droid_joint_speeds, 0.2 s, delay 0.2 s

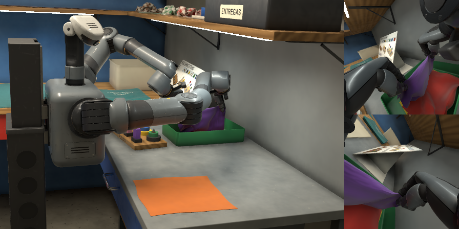R joints 91 19 -65 64 83 -39 -17, 703 200 130, 40 21 -89, 21 93 31, 0, tips 17 37 124, 24 50 125, 6 47 124, -14 43 56. L joints 126 72 -109 123 -114 92 -41, 528 197 122, 46 4 -89, -43 -86 -26, 0, tips 18 -36 124, 24 -50 125, 6 -45 123, -14 -43 56. Torso joints 458. Base. Camera -149 -1466 549, 34 91 -24, 94 -34 5

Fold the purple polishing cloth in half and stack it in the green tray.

[0.15, -0.16, -0.09, -0.24, 0.14, 0.00, -0.05, 1.00, 0.000, 0.000, 0.000, 0.000, 0.000, 0.000, 0.000, 0.000, 0.000, 0.000, 0.000, 0.000, -0.03, 0.22, -0.07, 0.07, -0.10, -0.12, -0.09, 0.99, 0.000, 0.000, 0.000, 0.000, 0.000, 0.000, 0.000, 0.000, 0.000, 0.000, 0.000, 0.000, 0.003, 0.000, 0.000, 0.00]
